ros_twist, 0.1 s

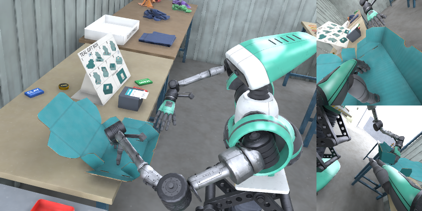R 382 -304 782, 2 27 -96, 6 96 27, 29, tips 56 104 74, 27 143 97, 5 153 102, -18 145 97, -40 123 85. L 539 20 817, 1 -1 -100, -13 99 -1, 78, tips 15 1 124, 21 -92 126, 4 -94 125, -12 -94 122, -28 -94 108. Base. Camera 306 1053 1683, 8 -86 -50, -98 -17 12

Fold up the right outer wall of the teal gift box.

right_twist: {linear: {x: -0.017, y: 0.042, z: -0.190}, angular: {x: 0.39, y: 0.04, z: -0.09}}
right_gripper: {position: 0.030}
right_thumb: {thumb_x: 0.000, thumb_y: 0.000, thumb_z: 0.000}
right_index: {index_x: 0.000, index_y: 0.000, index_z: 0.000}
right_middle: {middle_x: 0.000, middle_y: 0.000, middle_z: 0.000}
right_ring: {ring_x: 0.000, ring_y: 0.000, ring_z: 0.000}
right_little: {little_x: 0.000, little_y: 0.000, little_z: 0.000}
left_twist: {linear: {x: 0.000, y: 0.000, z: 0.000}, angular: {x: 0.00, y: 0.00, z: 0.00}}
left_gripper: {position: 0.076}
left_thumb: {thumb_x: 0.000, thumb_y: 0.000, thumb_z: 0.000}
left_index: {index_x: 0.000, index_y: 0.000, index_z: 0.000}
left_middle: {middle_x: 0.000, middle_y: 0.000, middle_z: 0.000}
left_ring: {ring_x: 0.000, ring_y: 0.000, ring_z: 0.000}
left_little: {little_x: 0.000, little_y: 0.000, little_z: 0.000}
cmd_vel: {linear: {x: 0.000, y: 0.000}, angular: {z: 0.00}}
